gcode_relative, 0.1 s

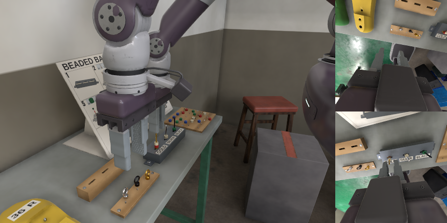R 491 50 96, 1 0 -100, 0 -100 0, 18. L 416 270 159, 1 0 -100, 0 -100 0, 40. Base. Camera 206 540 389, 42 -82 -40, -89 -46 1

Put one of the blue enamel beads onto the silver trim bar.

T1 G91 G1 X4.9 Y-16.4 Z1.9
